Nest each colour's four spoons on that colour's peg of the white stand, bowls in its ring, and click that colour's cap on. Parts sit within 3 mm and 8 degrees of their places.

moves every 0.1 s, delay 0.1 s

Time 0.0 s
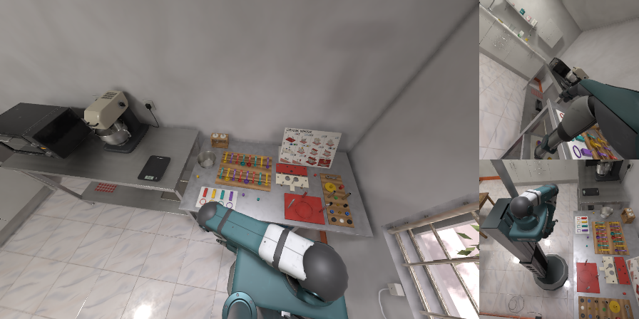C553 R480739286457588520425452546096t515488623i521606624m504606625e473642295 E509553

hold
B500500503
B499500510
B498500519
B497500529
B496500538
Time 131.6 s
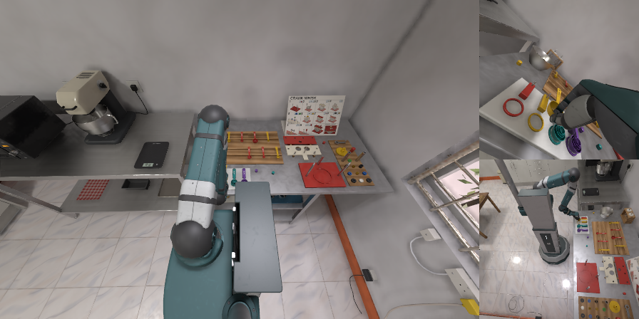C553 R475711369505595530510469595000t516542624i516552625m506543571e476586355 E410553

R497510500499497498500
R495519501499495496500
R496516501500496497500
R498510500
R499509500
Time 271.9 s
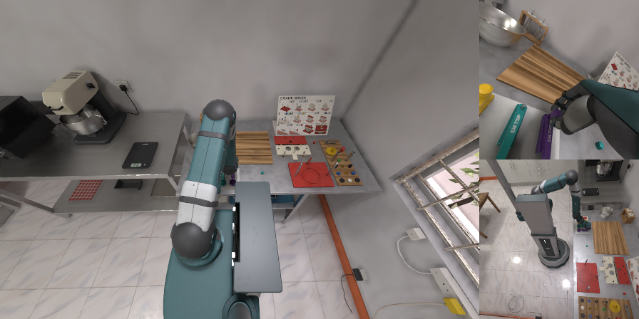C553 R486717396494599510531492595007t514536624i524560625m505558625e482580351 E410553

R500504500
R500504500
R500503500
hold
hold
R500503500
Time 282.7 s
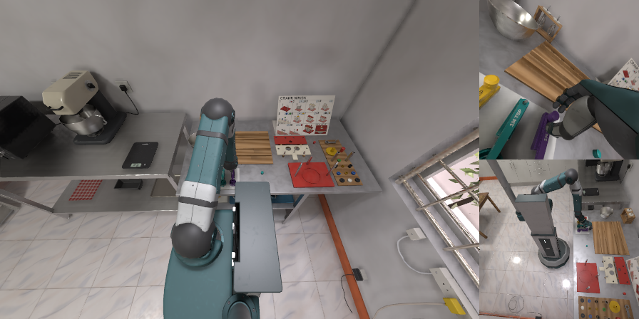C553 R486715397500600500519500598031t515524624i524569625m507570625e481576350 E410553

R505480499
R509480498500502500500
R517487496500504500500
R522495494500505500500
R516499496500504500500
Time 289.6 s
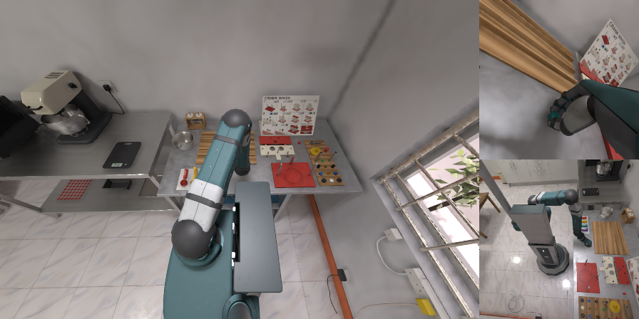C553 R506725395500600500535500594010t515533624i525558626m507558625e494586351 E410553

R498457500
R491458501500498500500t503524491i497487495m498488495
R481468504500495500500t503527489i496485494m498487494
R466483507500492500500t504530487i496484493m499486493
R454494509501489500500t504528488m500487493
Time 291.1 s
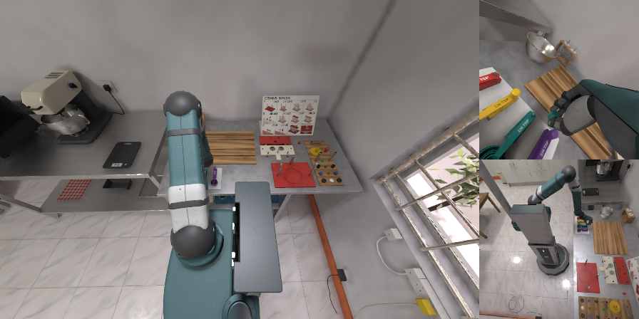C553 R445707398500600505484495599009t516533624i524558626m507557626e456570347 E410553

R487502498500497501500t503528488i497484493m498487493
R495501499t502522492i497487495m499490495
hold
hold
R500510500500505504500
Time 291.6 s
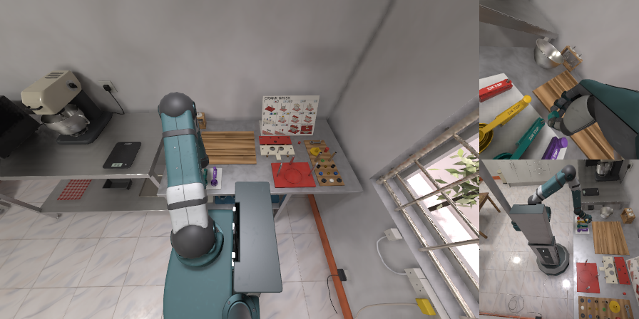C553 R441708397499600506482494598010t515533624i524558626m507557625e454571347 E410553

R501518500499509507500
R501515501499506505500
R500509500500502502500
R500506500
R500505500
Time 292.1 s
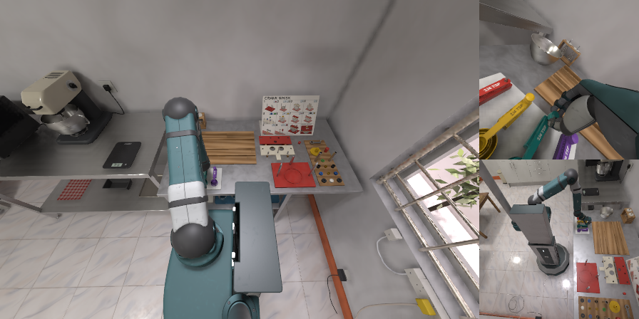C553 R441714397493600505491494599010t515533624i524558626m507557625e454577351 E410553

R500505500
R500505500t503524491i498486495m499489495
R500505500t503523492i498487495m499490495
R500504500
R500504500
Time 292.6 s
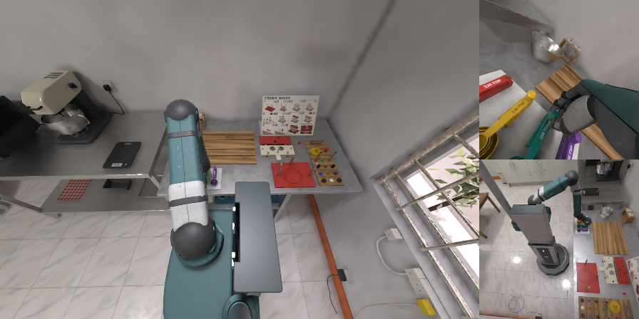C553 R441717397493600505491494599009t515533624i525557626m506557625e453579352 E410553

R500506500t503525490i496486494m499489494
Rt504529488i496485494m499487494
Rt504532486i496483493m499486493
Rt504531486
hold
hold
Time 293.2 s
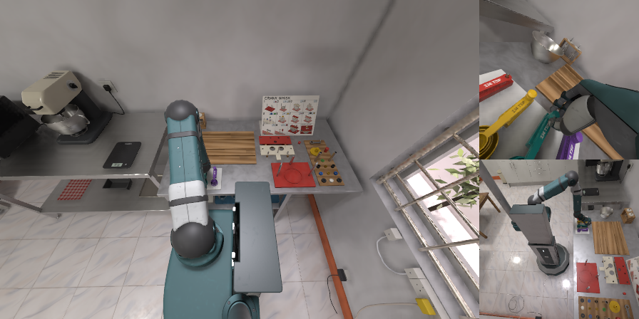C553 R441717397493600505491494599009t516533624i525557626m505557625e453580352 E410553

R500501500
R500498500
R499498500
R499498500
hold
Ri495482492
R500500500
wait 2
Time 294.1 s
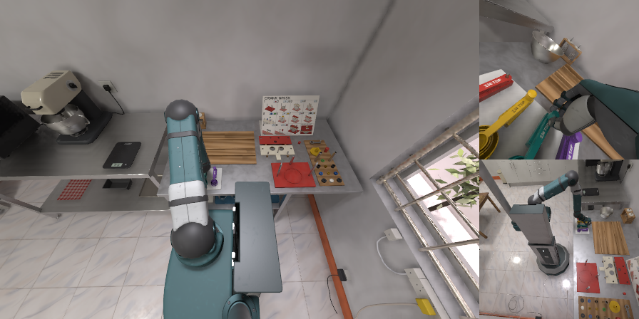C553 R441717397493600505491494599008t516534624i525557626m505557625e454579352 E410553

hold
R499499500t503526489i495484493m500488493
R499498500t501511497i498493498m500495498
Rt500499500i500501500m500501500
Rt500497500i501503500m500503500
Rt500496500i500505500m500505500
Rt500490499i500513499m500512499
Rt500491500i499510500
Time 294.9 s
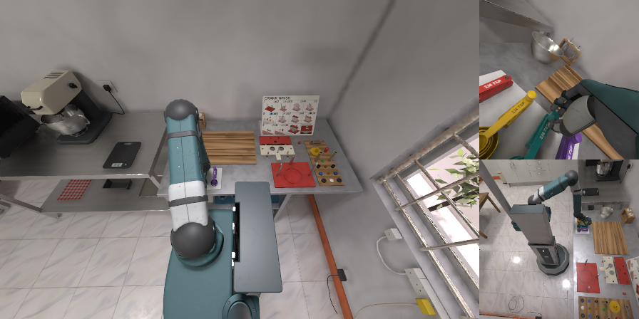C553 R441716397493600505491494599020t515528624i525563626m506563625e453579351 E410553

Rt500496500i499506499m501507500
Ri499501500
Rm501499500
Rm500499500
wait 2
R500493500
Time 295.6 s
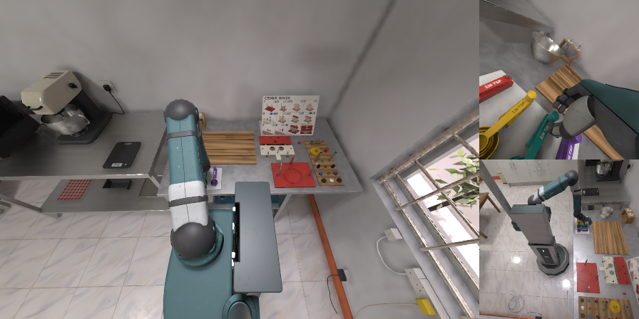C553 R441716397493600505491494599031t515524624i524570626m506569625e453579351 E410553

R502485502
R508479513500501499500
R516476527499503498500
R522482538499504498500
R526489543499504498500
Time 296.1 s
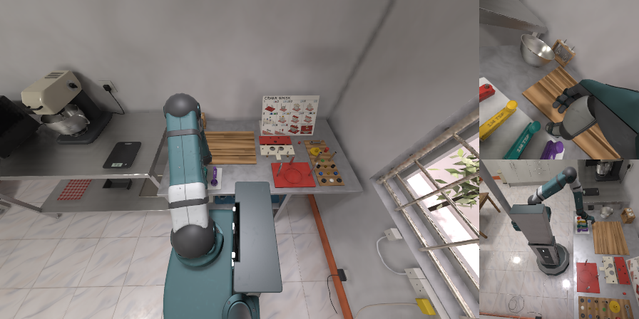C553 R447706407495600505494495600031t515524624i524570626m506569625e458572348 E410553

R528492546499504498500
R529492546499504498500
R529493546499504498500
R529492546500504498500
R529493546500504499500
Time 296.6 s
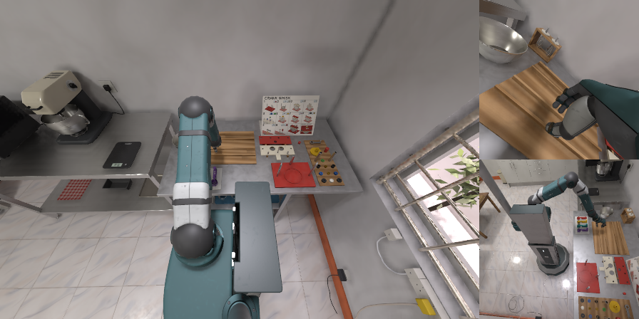C553 R462702432499600502502498600031t515524624i524570626m506569625e466578352 E410553

R529493546500504499500
R529492546499503499500
R529492546499503499500
R529493546500504500500
R527494543500504500500
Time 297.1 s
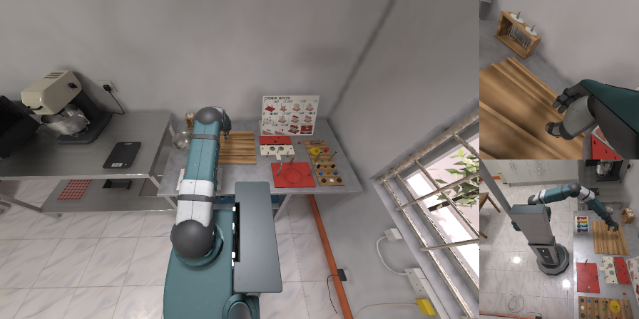C553 R478698457500600500509500600031t515524624i524570626m506569625e473593358 E410553

R517496526
R506498508
hold
hold
R482494499501497500500
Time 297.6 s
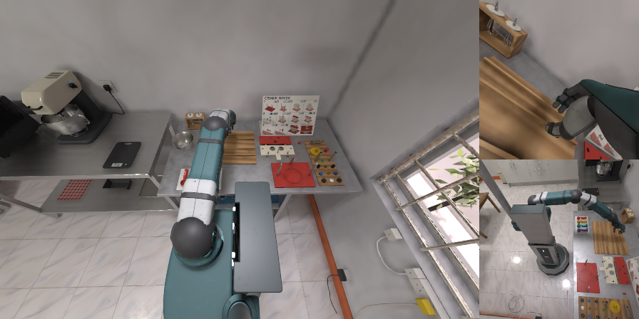C553 R482697464500600500511500599030t515524624i524570626m506569625e475600359 E410553

R463487498500494500500
R456483497500493500500
R456484497500493500500
R457485497500494500500
R456485497500494500500
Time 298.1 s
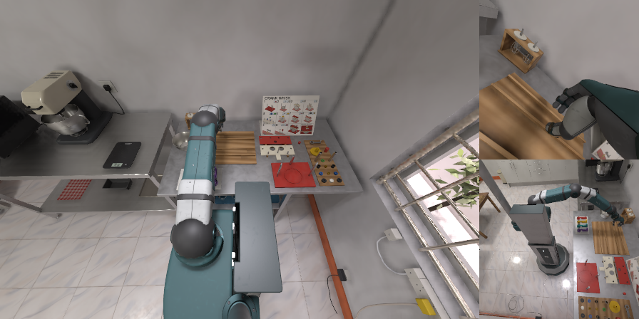C553 R461689463500600500499500600030t515524624i524570626m506569625e465592358 E410553

R455485497500493500500
R458485498500494500500
R474491498
R490497499500499500500
hold
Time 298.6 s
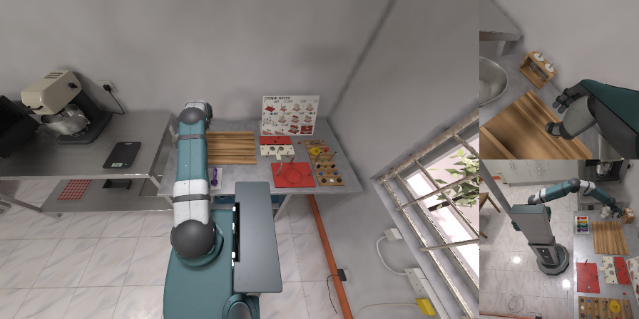C553 R445684462500600500490500600030t515524624i524570626m506569625e459589356 E410553

hold
hold
B495500500
B486500500
B476500500
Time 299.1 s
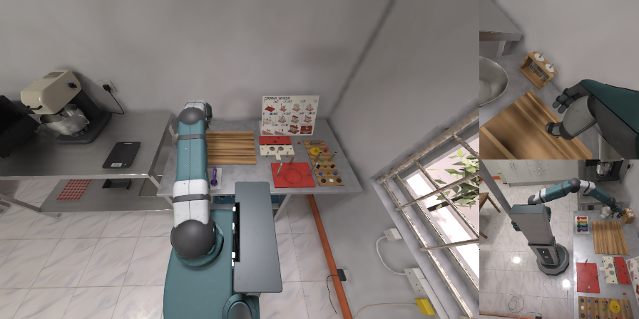C553 R445684462500600500490500600030t515524624i524570626m506569625e460589356 E410553

B466500500
B458500500
B450500500
B444500500
B439500500
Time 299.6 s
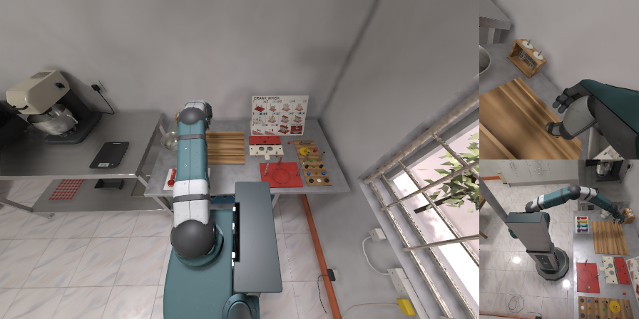C553 R445684462500600500490500600030t515524624i524570626m506569625e459589356 E410553

B435500500
B432500501
B432500501
B433500500
B437500500
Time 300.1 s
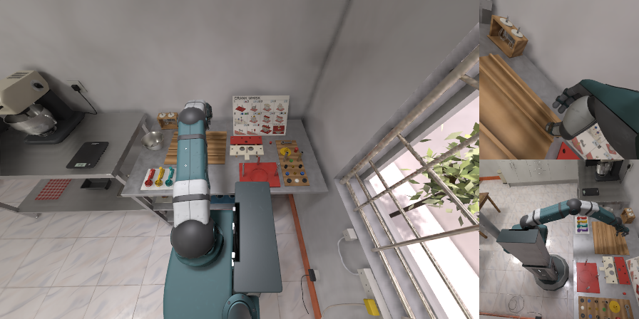C553 R444684462500600500490500600030t515524624i524570626m506569625e458589356 E410553

B440500500
B445500500
B451500500
B460500500
B468500500
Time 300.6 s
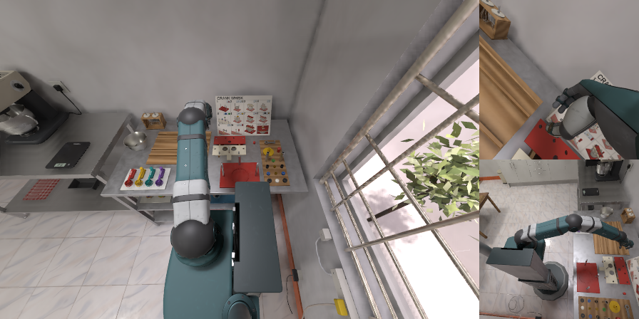C553 R444684462500600500490500600030t515524624i524570626m506569625e458589356 E410553

B478500500
B488500500
B496500497
B500500486
B501500470
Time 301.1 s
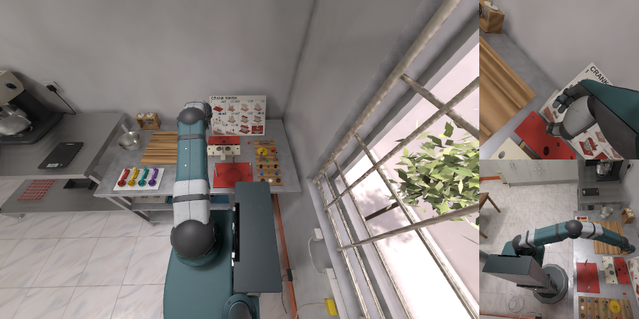C553 R444684462500600500490500600030t515524624i524570626m506569625e459589356 E410553

R503500500 B500500454
B500500442
R501499500 B500500435
B500500432
B500500433
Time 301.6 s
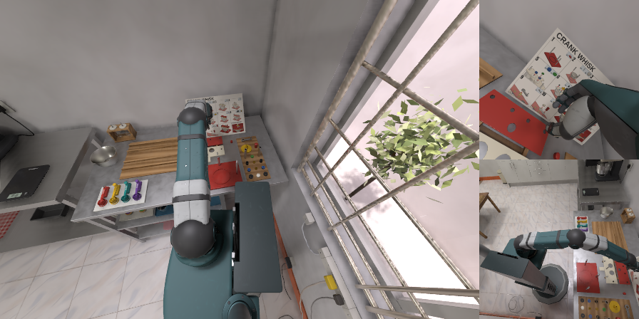C553 R445684462500600500490500600030t515524624i524570626m506569625e459589356 E410553

B500500440
B500500450
R499500500 B500500464
B500500480
R499500500
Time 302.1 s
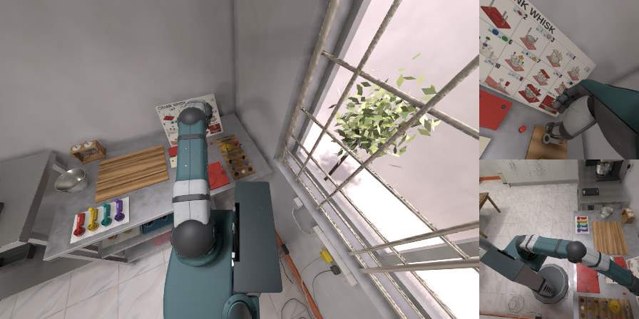C553 R445684462500600500490500600030t515524624i524570626m506569625e459589356 E410553

R499500499
hold
hold
hold
R498519500500500500500
R495538500500499500500
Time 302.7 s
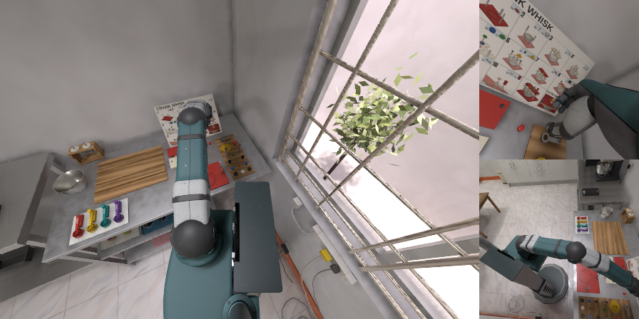C553 R444684462500600501490499600030t515524624i524570626m506569625e458591357 E410553

R495546501
R495545501
R495544500500499500500
R495542500
R496535500
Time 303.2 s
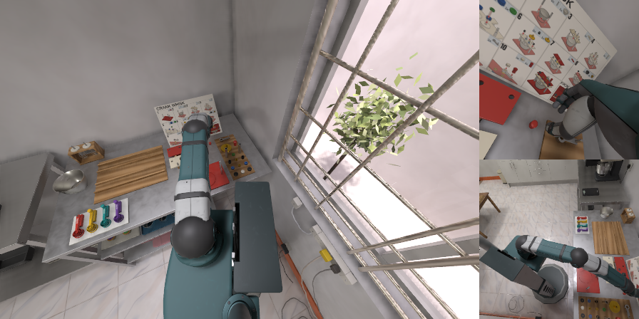C553 R442709462500600499489501599030t515524624i524570626m506569625e457611361 E410553

R499525500
R500513500
hold
hold
hold
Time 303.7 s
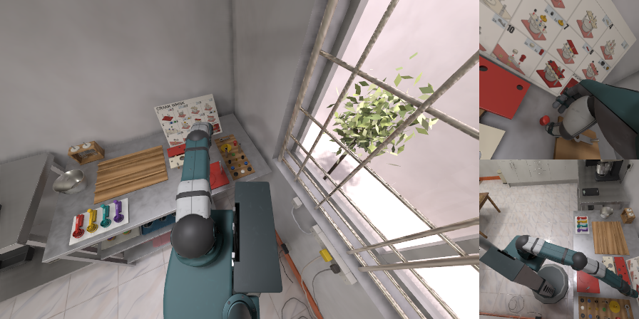C553 R441718462500600500488500599030t515524624i524570626m506569625e457618361 E410553

R500506500
R500513500
R500516500
R500517500
R499514500
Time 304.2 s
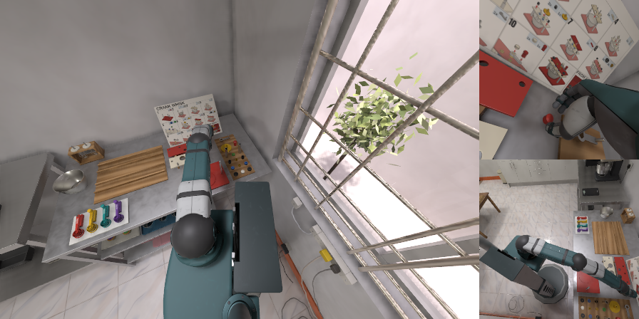C553 R441724463500600500488500599030t515524624i524570626m506569625e457625360 E410553

R499511500
hold
hold
hold
R500500500
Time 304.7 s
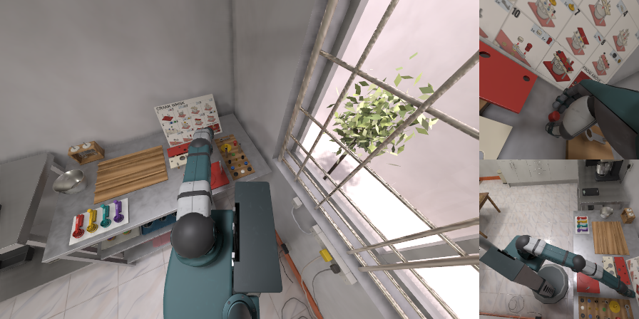C553 R441728463500600500488500599030t515524624i524570626m506569625e457628360 E410553

Rt500504500i500494500m500495500
hold
R501500500t500504500i500494500m500495500
Rt500504500i500494500m500495500
Rt500504500i500494500m500495500
R500500500t500504500i500494500m500495500
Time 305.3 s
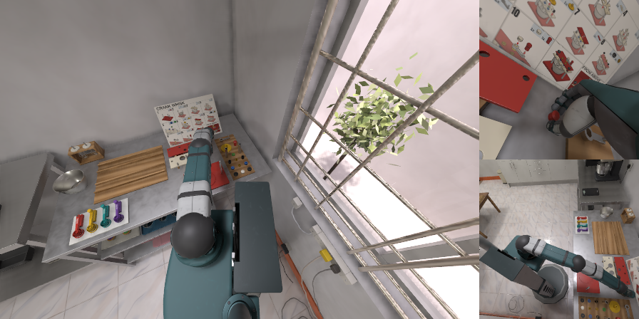C553 R441728463500600500489500599018t515529624i524562626m506563625e457629360 E410553

Rt500504500i499493500m500495500
R501500500t500499500i499499499m500495500
Rt500501500i499497499m500499500
Rt501514496i499492497m500495497
Rt503526491i498487496m499491495
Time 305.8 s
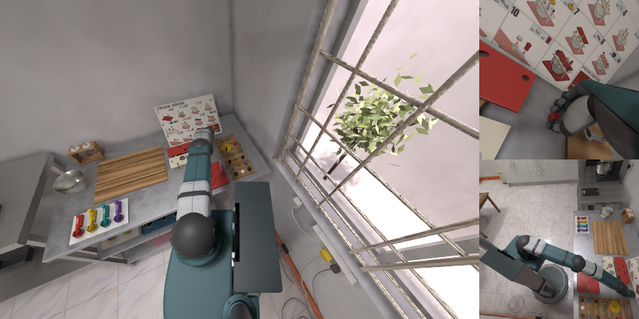C553 R441728463500600500489500599014t515529625i524558626m506558626e457629360 E410553

hold
Ri497487495m499490495
hold
hold
R500494500
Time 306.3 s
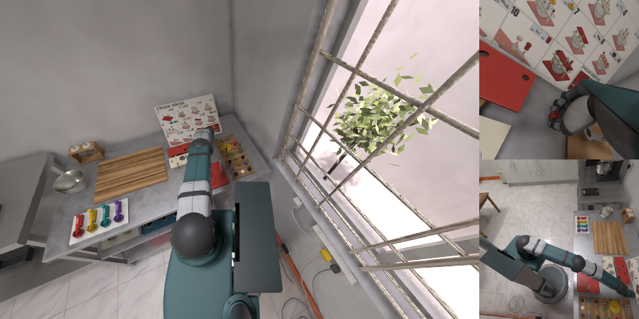C553 R441728463500600500489500599009t515533624i525557626m506557625e457629360 E410553

R500487498
R500477490
R500470480
R501469469500499500500t503524491i496486494
R502473461t504527489i496484493m500489494
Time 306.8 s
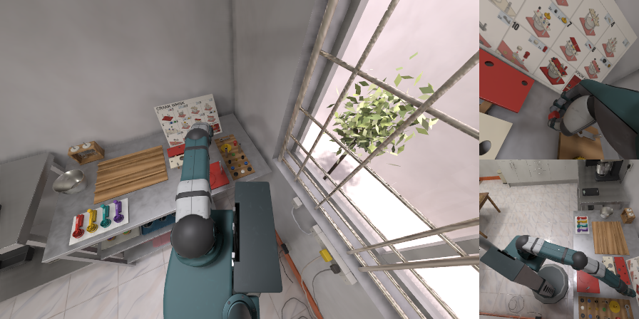C553 R442717457500600501488499599009t515533624i525557626m506557625e456605360 E410553

R503474458t504530488i495483493m500487494
R503475458t505531486m500486493
R502475458499499500500
R502475459i496481492
R502475459
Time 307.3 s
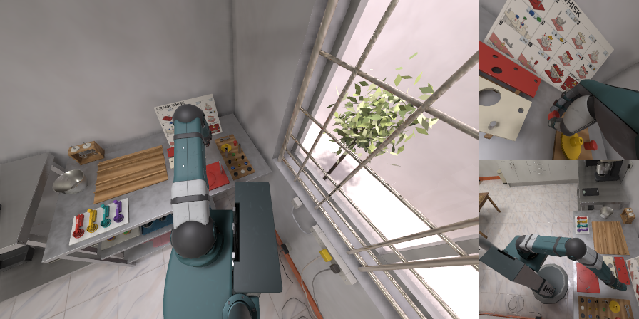C553 R443703434500600501487499599009t515533624i524558626m508558625e457578352 E410553

R502476458499499500500
R502476458
R503475459
R503475459t508530487i491485493m496484491
R503475459499499500500
